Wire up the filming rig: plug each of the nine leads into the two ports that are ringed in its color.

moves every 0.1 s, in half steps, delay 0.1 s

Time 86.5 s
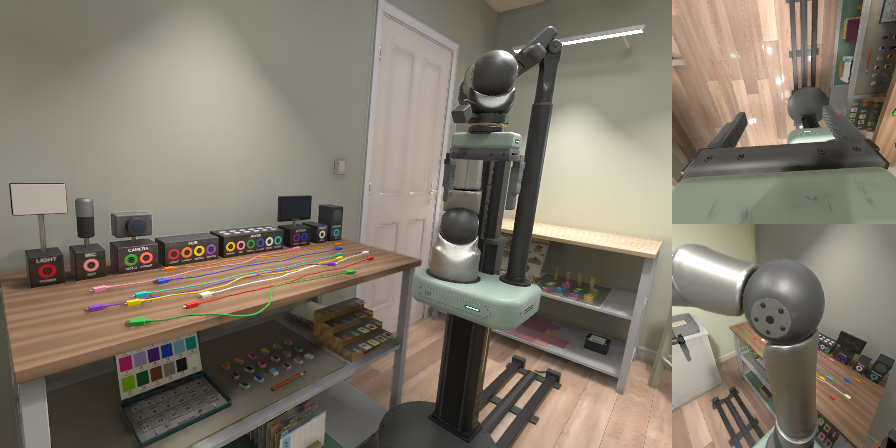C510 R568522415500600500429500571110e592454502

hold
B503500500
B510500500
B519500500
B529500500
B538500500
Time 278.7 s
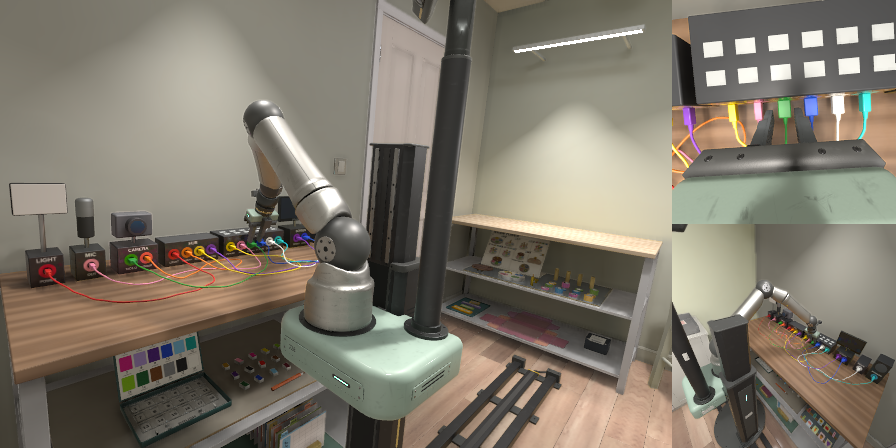C510 R428582568470591529570500571029e454484474

R552436451
R557438444
R558440442500500500540
R559442441500500500540
R554448447498500499540
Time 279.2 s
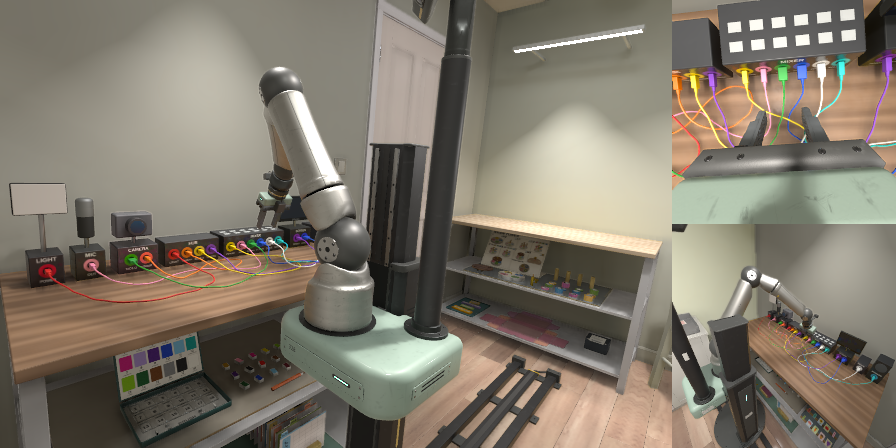C510 R442565553469590530570500571065e466468459

R546456456498500499540
R532470471498500499526
R514488486
hold
hold
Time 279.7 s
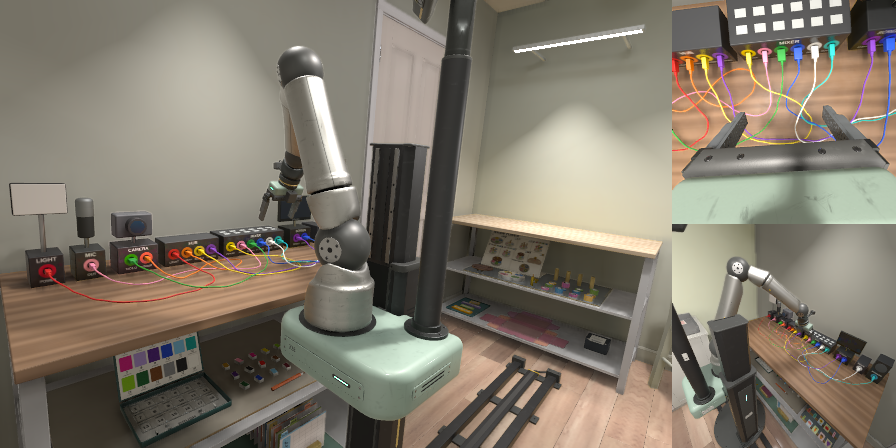C510 R451556545470591529570500571110e478460449

hold
hold
hold
hold
hold
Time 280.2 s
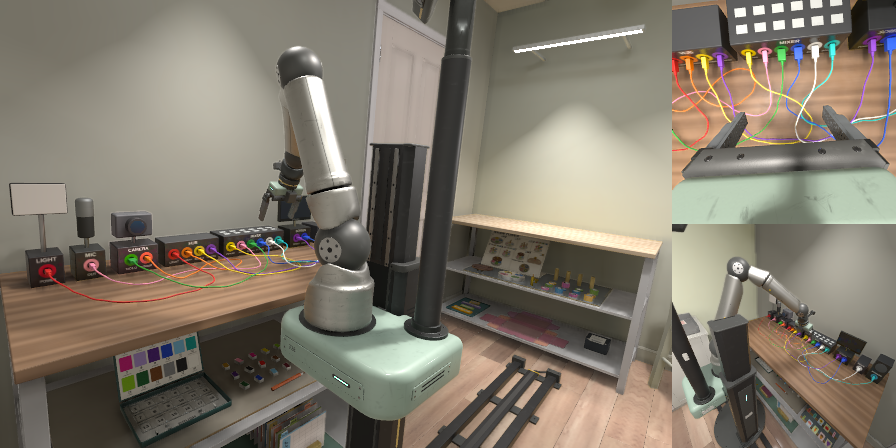C510 R451556545470591529570500571110e478460449

hold
hold
hold
hold
hold
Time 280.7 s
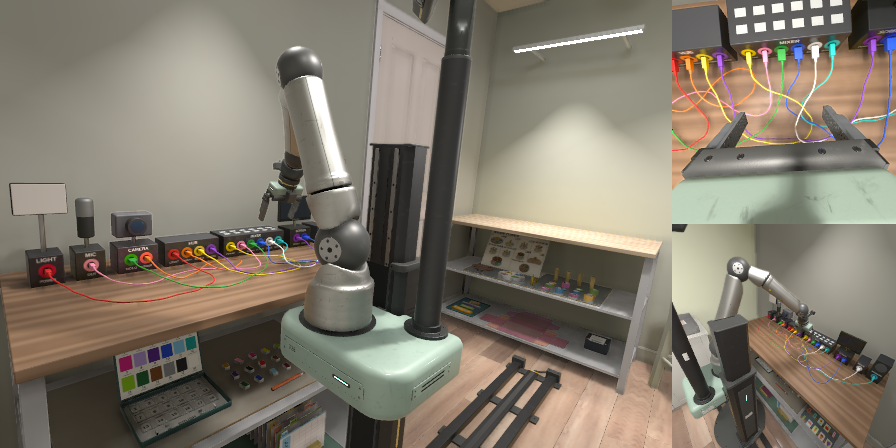C510 R451556545470591529570500571110e478460449

done
